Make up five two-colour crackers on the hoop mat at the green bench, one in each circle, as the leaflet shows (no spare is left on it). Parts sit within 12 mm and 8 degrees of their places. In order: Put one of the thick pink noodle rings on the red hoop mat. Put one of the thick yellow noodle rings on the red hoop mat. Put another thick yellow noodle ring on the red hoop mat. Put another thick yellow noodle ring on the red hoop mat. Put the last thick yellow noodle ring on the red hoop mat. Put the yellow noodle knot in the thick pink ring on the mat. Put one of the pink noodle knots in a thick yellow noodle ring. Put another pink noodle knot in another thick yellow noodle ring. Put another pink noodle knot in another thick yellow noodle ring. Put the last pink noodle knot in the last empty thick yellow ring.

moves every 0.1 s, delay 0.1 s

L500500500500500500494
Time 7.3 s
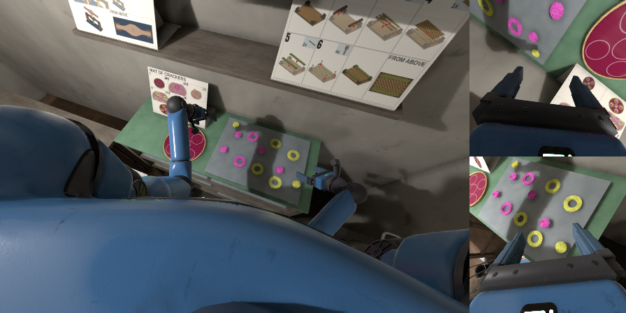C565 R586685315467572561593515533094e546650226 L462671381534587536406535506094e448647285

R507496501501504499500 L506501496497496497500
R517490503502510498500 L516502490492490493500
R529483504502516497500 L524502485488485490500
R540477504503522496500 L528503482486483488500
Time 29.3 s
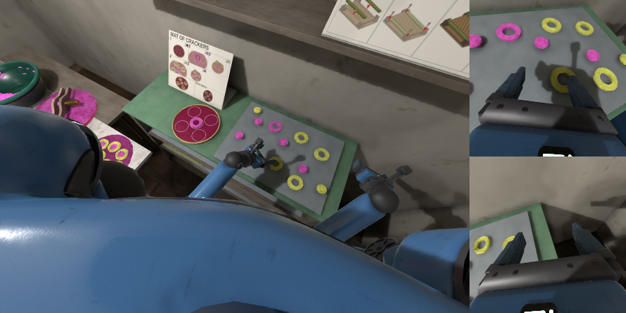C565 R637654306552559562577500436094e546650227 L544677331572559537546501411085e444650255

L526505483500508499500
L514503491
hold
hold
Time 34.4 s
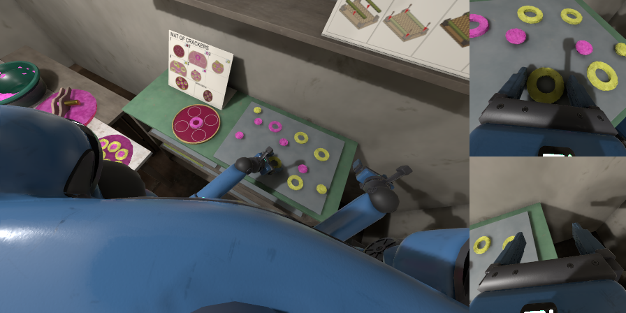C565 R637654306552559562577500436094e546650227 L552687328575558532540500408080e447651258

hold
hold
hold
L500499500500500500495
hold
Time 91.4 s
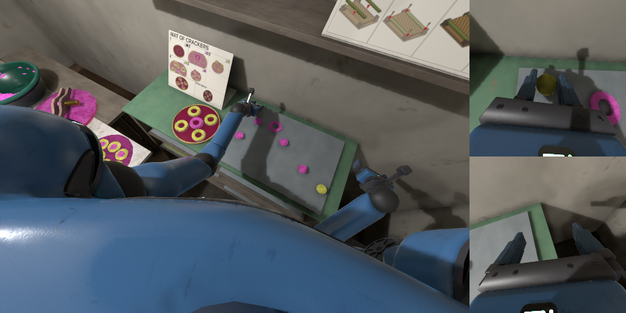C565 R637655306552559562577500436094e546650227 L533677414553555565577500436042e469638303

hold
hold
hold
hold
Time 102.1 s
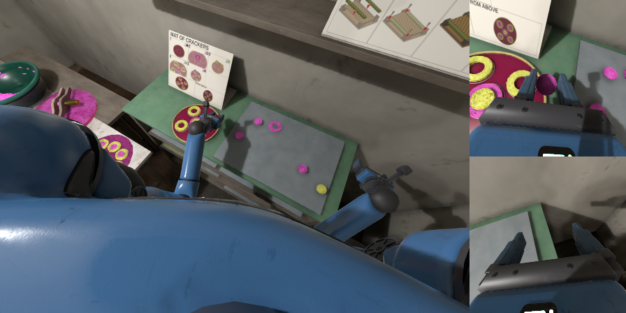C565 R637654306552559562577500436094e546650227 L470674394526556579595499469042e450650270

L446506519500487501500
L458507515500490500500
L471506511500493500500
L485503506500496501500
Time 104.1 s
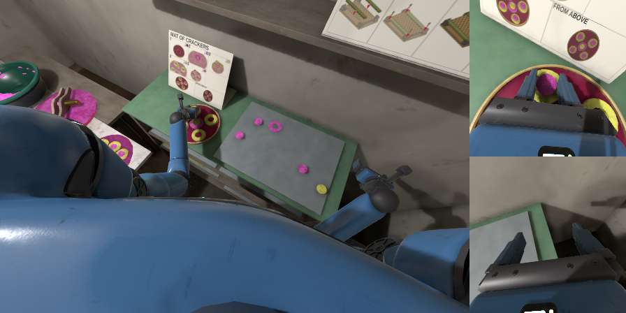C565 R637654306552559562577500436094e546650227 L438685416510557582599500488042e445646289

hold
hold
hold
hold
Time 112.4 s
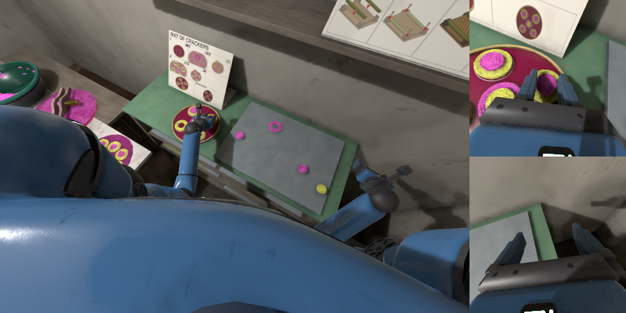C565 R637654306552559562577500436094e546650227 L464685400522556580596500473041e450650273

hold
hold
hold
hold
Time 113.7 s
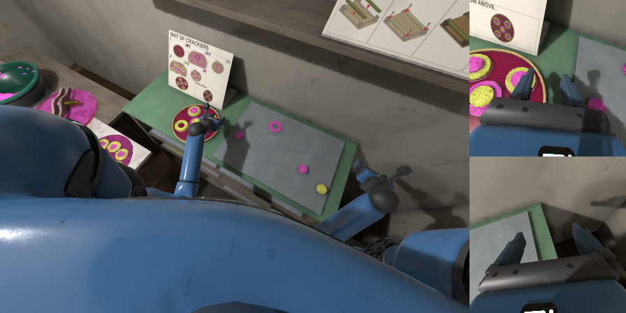C565 R637654306552559562577500436094e546650227 L483675385535557574591500458053e450651262

L544505466499512500500
L539506469500510500500
L531505476500508499500
L522505483499506499500
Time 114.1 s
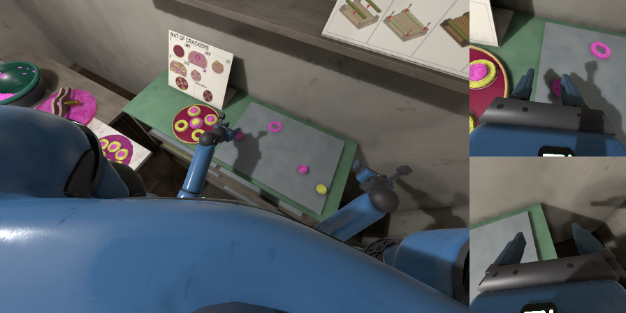C565 R637654306552559562577500436094e546650227 L501677371546558567583500444053e448651256

L511503491
L503501497500501500500
hold
hold
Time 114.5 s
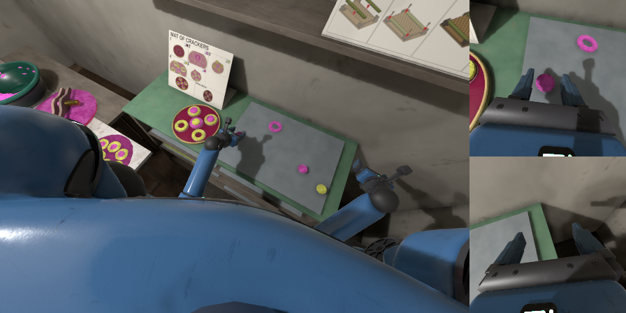C565 R637654306552559562577500436094e546650227 L505678368548558565580500441053e447651255

L503505505
L506511508
L505514506500501500500
L502514503500501500488
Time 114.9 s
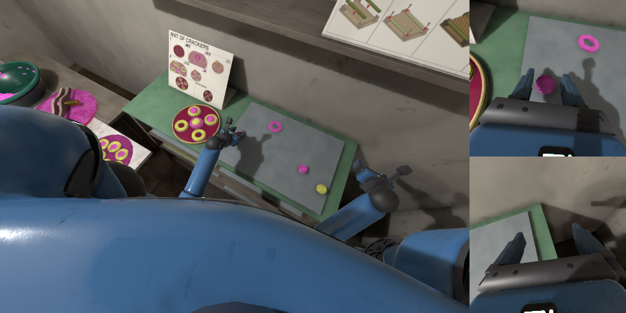C565 R637654306552559562577500436094e546650228 L507681370549558565580500440053e448651258

L500509501
hold
L500501499
hold
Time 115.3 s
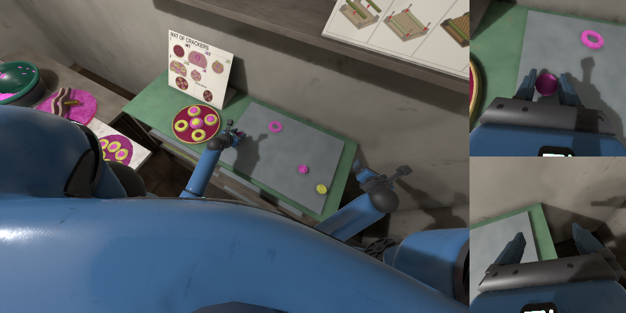C565 R638654306552559562577500436094e546650227 L507684370549558565580500440043e448651258

hold
hold
hold
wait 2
L500492500
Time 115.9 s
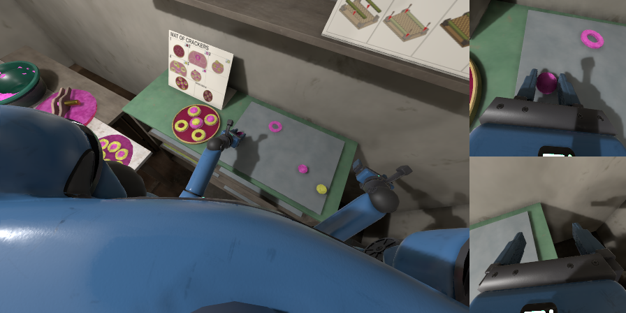C565 R637654306552559562577500436094e546650227 L507685370549558565580500440042e448651258

L499483500
L495480501
L492482501
L494489500
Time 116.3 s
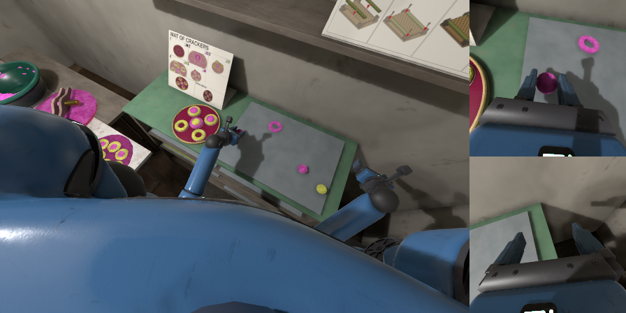C565 R637654306552559562577500436094e546650227 L505677370549558565580500440042e448651258

L497496500
hold
hold
L491499498500497500500
L478498495500493500500
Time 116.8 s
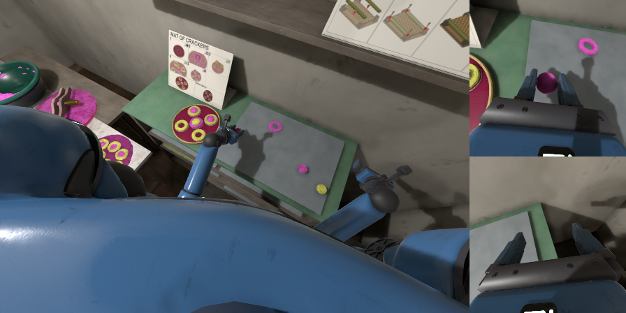C565 R637655306552559562577500436094e546650227 L504676370549558565580500440042e448651256

L464497492500490500500
L453496489500487500500
L445497487500484500500
L441499487500483500500
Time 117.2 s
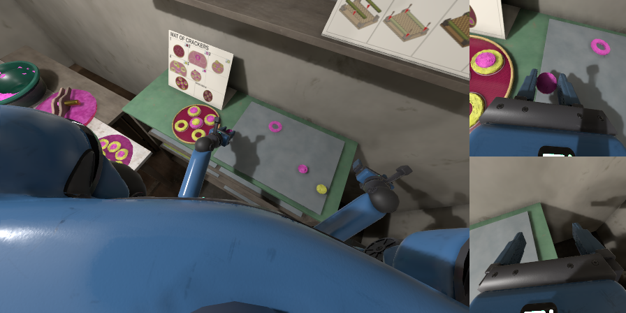C565 R638654306552559562577500436094e546650227 L486675366537558572589500455042e446649245

L442503487500483500500
L447506488500484501500
L459507491500487501500
L471506494500491500500
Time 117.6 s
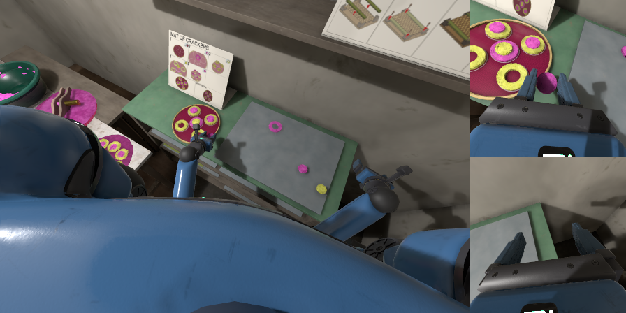C565 R637654306552559562577500436094e546650228 L463676361519559579597500477042e449647234

L484504497
L495502499500498501500
hold
L500500500500500500500
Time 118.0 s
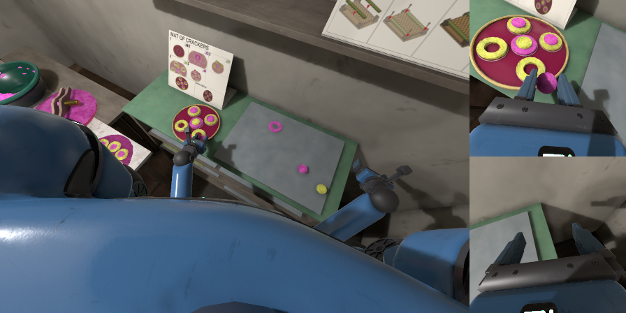C565 R637654306552559562577500436094e546650227 L457678360514559580599500483042e450647233

hold
hold
L494501508
L488502517
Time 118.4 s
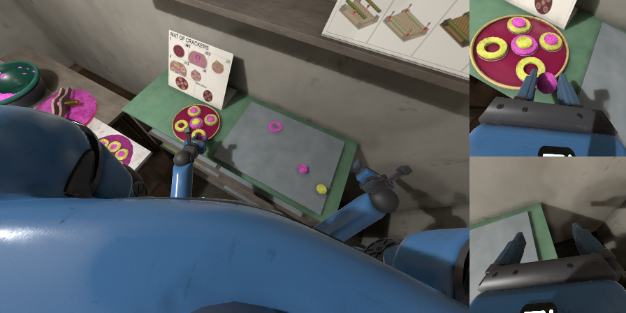C565 R637654306552559562577500436094e546650228 L457678360514559580599500483042e450647234

L485503524
L484505526
L486508520
L491510512
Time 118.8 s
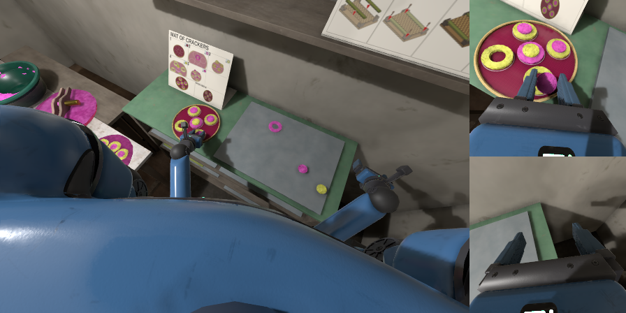C565 R637654306552559562577500436094e546650227 L450680370514559580599500483042e451649245

L496509505
L499507501
L500506500
L500506500
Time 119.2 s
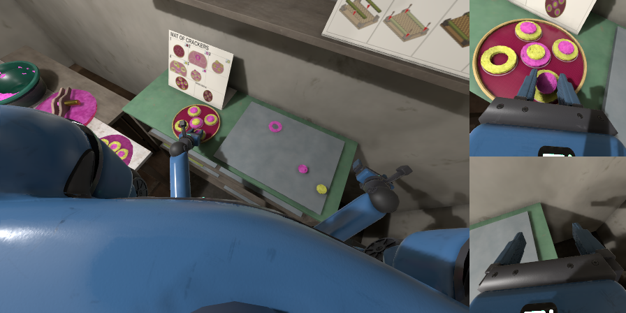C565 R637654306552559562577500436094e546650228 L448684373514558580599500483042e451650247

L500505500
L500503500500500500511
hold
L500500499
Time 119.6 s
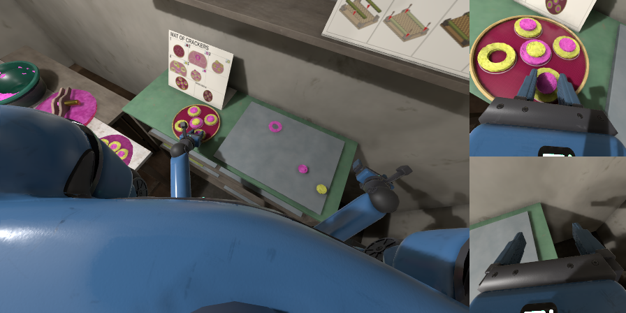C565 R637654306552559562577500436094e546650227 L448686373514559580599500483042e451650247

hold
L500500500
hold
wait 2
L500489500
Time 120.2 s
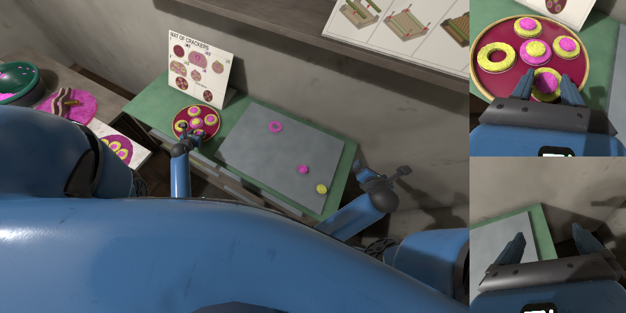C565 R637654306552559562577500436094e546650227 L448686373514559580599500483053e451650246

L504479498500501500500
L520477493500505500500
L538479487500510500500
L551486481501514500500
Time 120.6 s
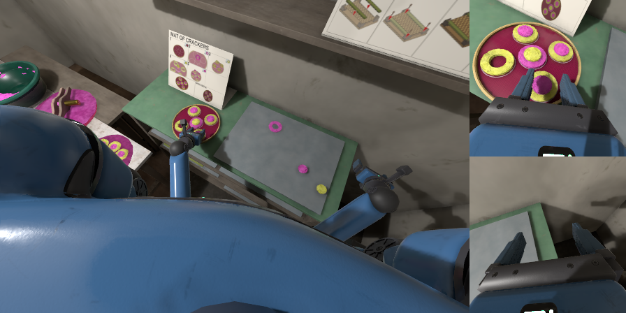C565 R638654306552559562577500436094e546650227 L455678370518559579597500478053e451649244

L559494478501516500500
L562498477500516499500
L562499476500516499500
L562500476500516499500
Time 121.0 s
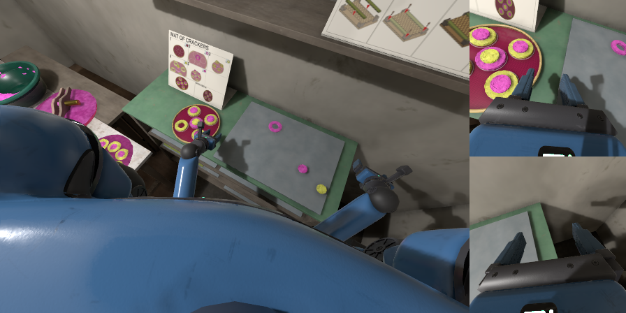C565 R637654306552559562577500436094e546650228 L480675361535558573590500456053e445648239

L563500476500516499500
L563500476500517499500
L563500475500517499500
L562500475500516499500
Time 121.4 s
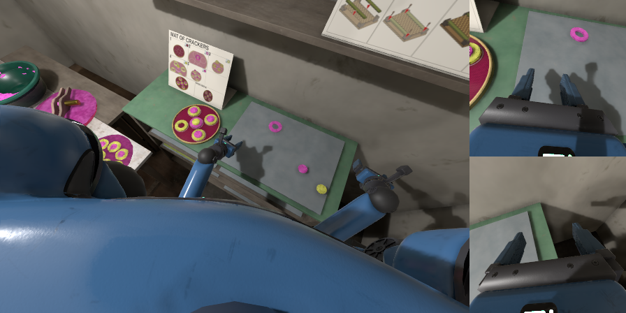C565 R637654306552559562577500436094e546650227 L507675350552558563577500436053e440649243

L562500475500516500500
L562500475500517500500
L562500475500517499500
L562500475500516499500
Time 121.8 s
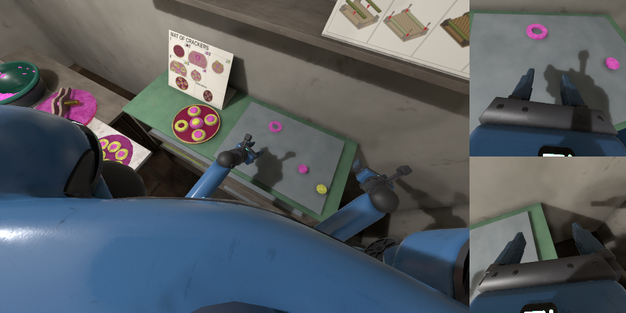C565 R638654306552559562577500436094e546650227 L534675339565558549560500420053e443650253

L562500474500516499500
L561501474500516499500
L560502475500516500500
L557503476500516500500
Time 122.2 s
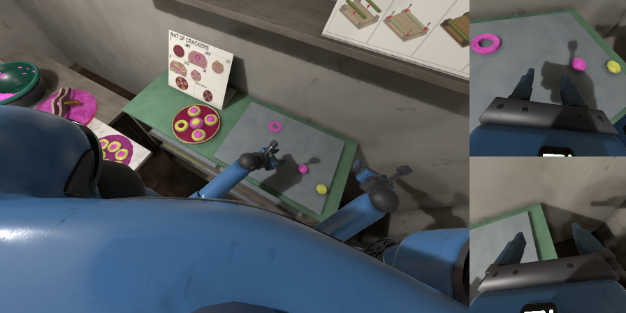C565 R637654306552559562577500436094e546650227 L561675328575557533540500408053e454651263

L551505478500514499500
L539505483499511499500
L527504488499508500500
L514503494500504500500
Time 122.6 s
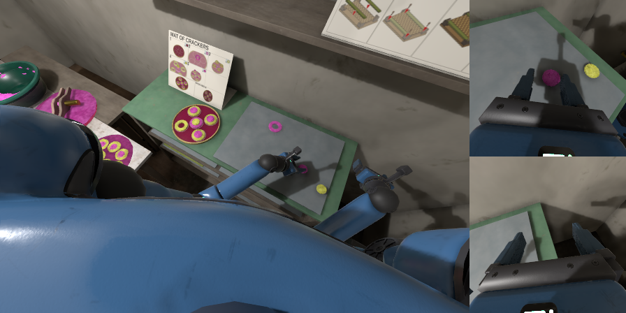C565 R637655306552559562577500436094e546650227 L581677319580557518522500402053e465649269

L505501498
hold
hold
L505505501
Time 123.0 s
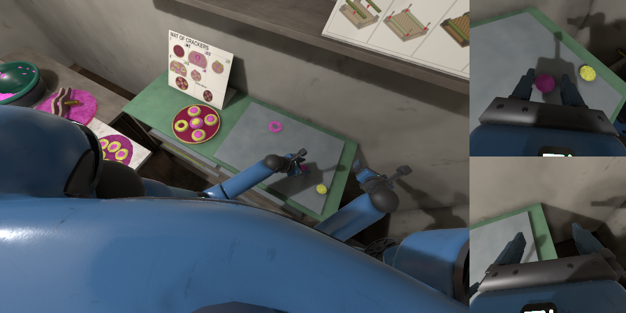C565 R638654306552559562577500436094e546650227 L583678318581557516520500402053e466649270

L509511502
L507513502
L503514501500501500489
L501509500
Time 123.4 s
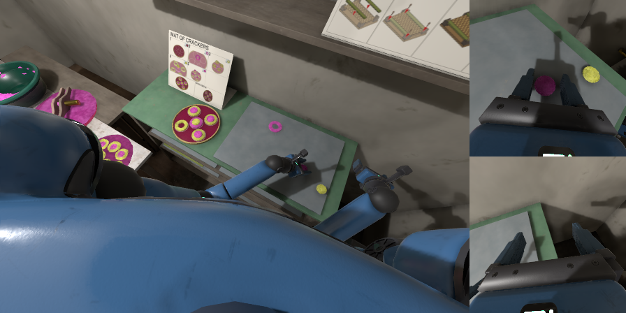C565 R637655306552559562577500436094e546650227 L586683319581557516519500402053e469648271

L500503500
L499501500
hold
hold
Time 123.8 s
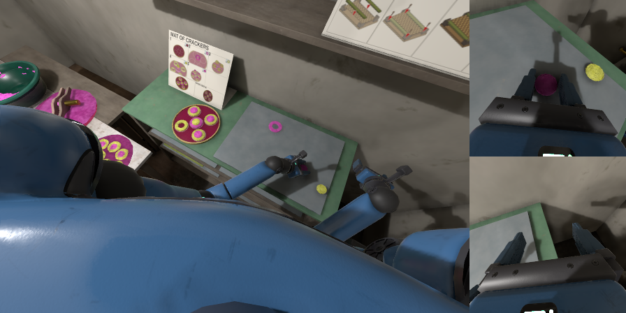C565 R638654306552559562577500436094e546650227 L586684319581557516519500402044e469648271

hold
hold
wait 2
L500492500
L499484500
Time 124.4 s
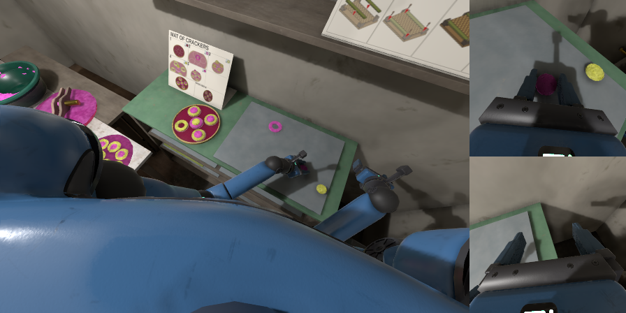C565 R637654306552559562577500436094e546650227 L586684319581557516519500402042e469648271

L496480502
L492482503
L494488502
hold
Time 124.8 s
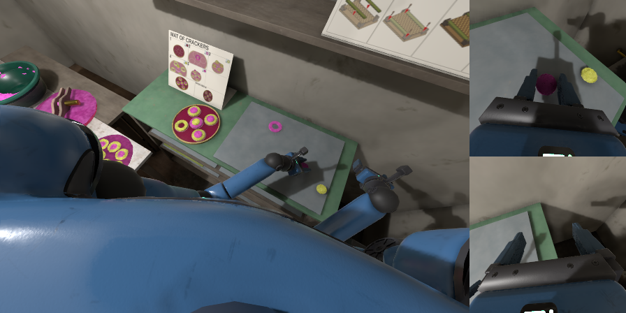C565 R637654306552559562577500436094e546650227 L584676320581557516519500402042e467648271

hold
hold
hold
L489499505500497500500
L476499510500493500500
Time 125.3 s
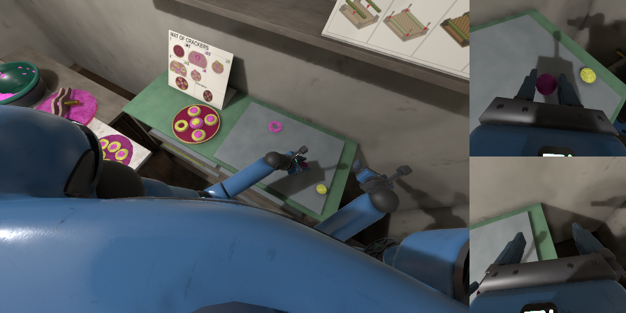C565 R637655306552559562577500436094e546650227 L583676320581557516520500402042e466649270

L463499515500489500500
L451499520500486500500
L443499523500485500500
L438499525500483500500
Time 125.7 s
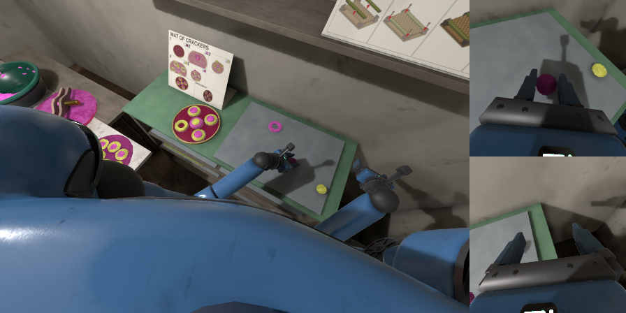C565 R637654306552559562577500436094e546650227 L565676328577557530537500407042e453651263

L436499526500482500500
L436498526501482500500
L436498526501482500500
L436499525500482500500
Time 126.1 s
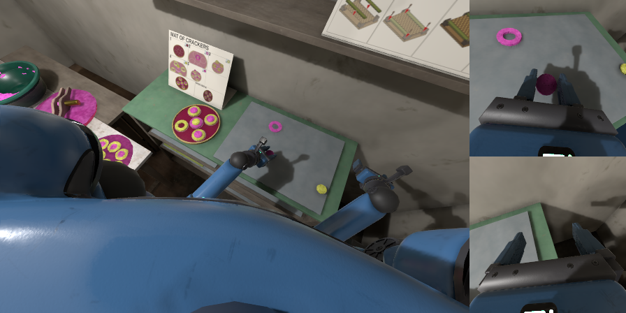C565 R638654306552559562577500436094e546650227 L537675339566557549560500420042e442650252

L435499525500482500500
L435499526500482500500
L434499526500482501500
L434499525501482501500
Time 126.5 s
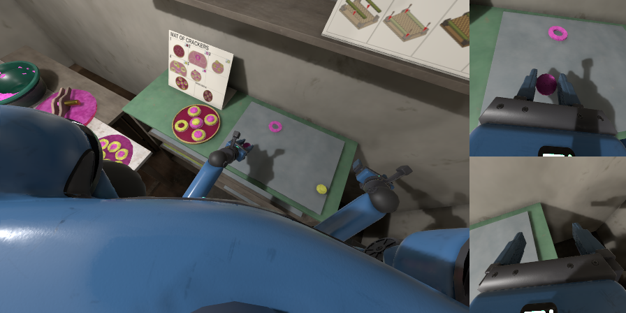C565 R638654306552559562577500436094e546650227 L508674350551557564579499438042e440648242

L434499525501482501500
L434499525500482501500
L434499525500482500500
L434500524500481500500
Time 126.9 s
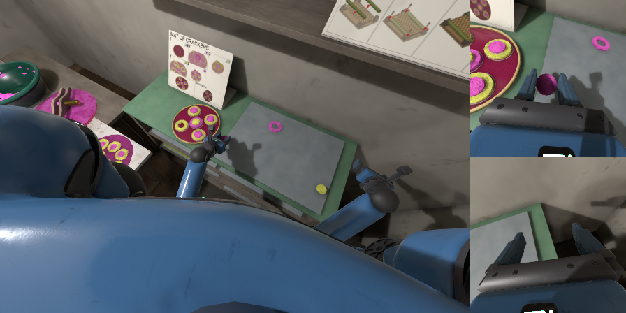C565 R637654306552559562577500436094e546650228 L479674361533557576592499461042e446648239

L433501524500481501500
L433501524500482501500
L437504522500483501500
L442507520500484501500
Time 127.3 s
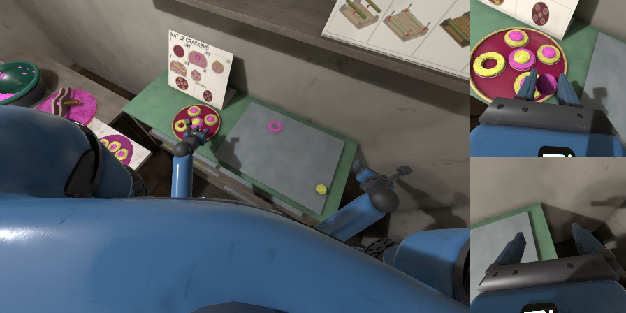C565 R637654306552559562577500436094e546650227 L451674371511557581599499486042e451650245

L454507516500487500500
L468506511500491500500
L483504506500495501500
hold
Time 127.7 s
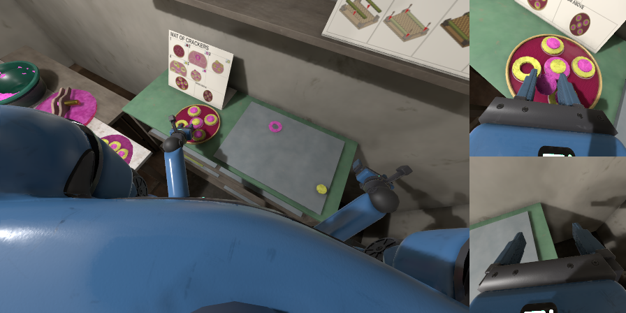C565 R638654306552559562577500436094e546650227 L433677377498557582600499503042e451650251

hold
hold
L493501508
L486503516
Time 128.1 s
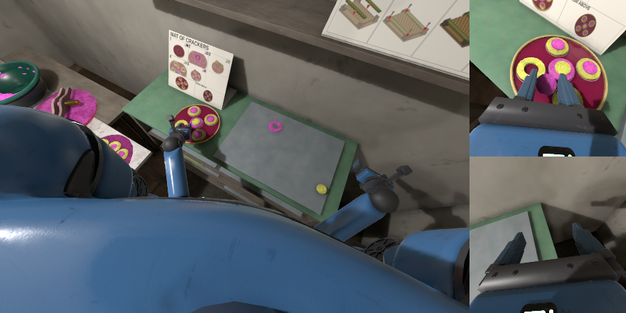C565 R637654306552559562577500436094e546650228 L432678378497557582600500504042e451650253

L480504522
L478504523
L483507518
L490510511
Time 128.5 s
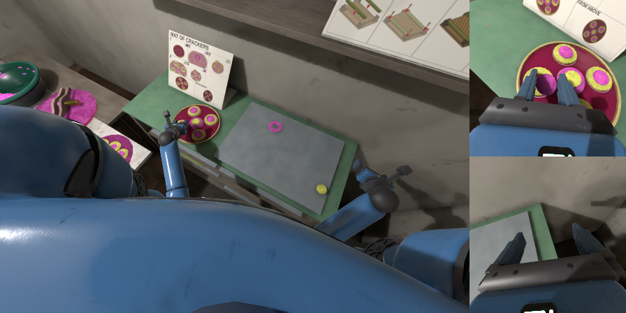C565 R638654306552559562577500436094e546650227 L424680387497557582600500504042e449651263

L495509505
L499508501
L500506500
L500505500
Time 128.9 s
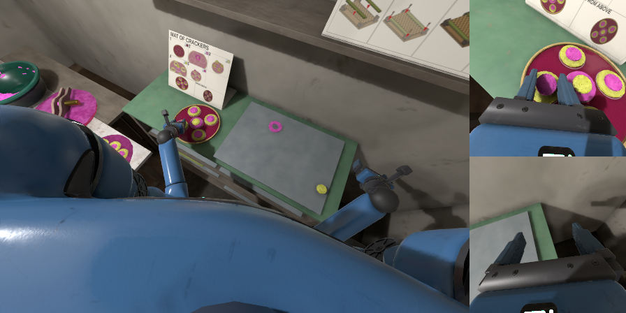C565 R637654306552559562577500436094e546650227 L422684390497557582600500504042e448651265

L500504500
L500503500500500500511
L500502499
hold
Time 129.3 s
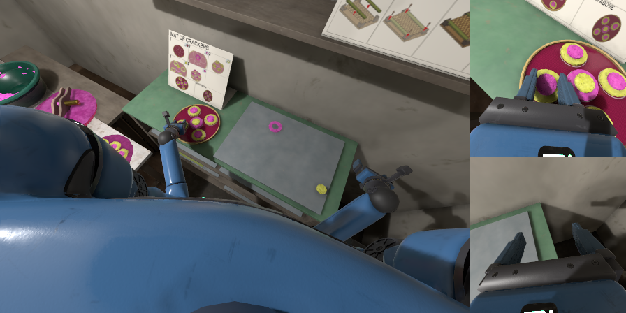C565 R637654306552559562577500436094e546650227 L422685390497557582600500504042e448651265

hold
L500500500
hold
hold
hold
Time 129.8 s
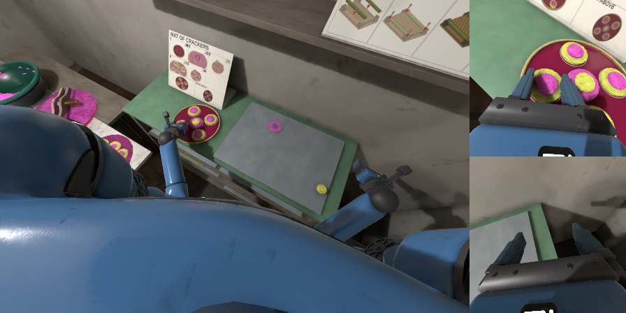C565 R637654306552559562577500436094e546650227 L422686389497557582600500504053e448651265

L500489500500500500540
L498478500500500500540
L488468499500500500540
L476461498499500500540
